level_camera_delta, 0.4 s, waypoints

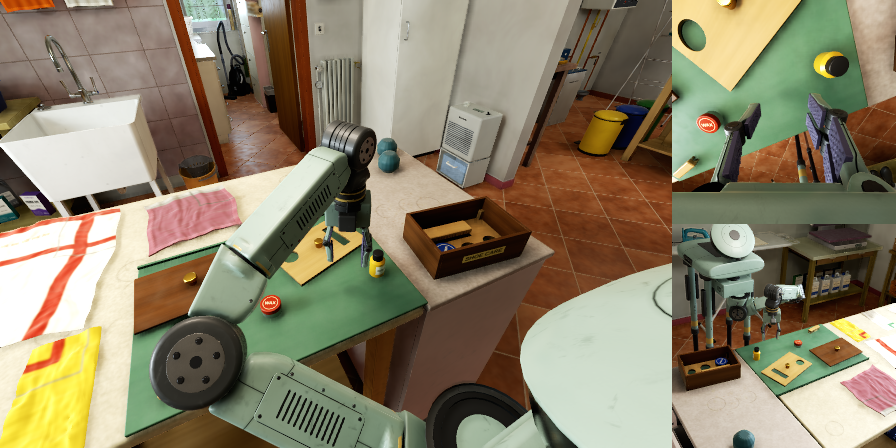R 11 449 463, -2 100 0, 100 2 -6, 60. Base. Camera 567, -2 62 78, 100 3 0

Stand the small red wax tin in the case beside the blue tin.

R353515447499500498500 B500500500
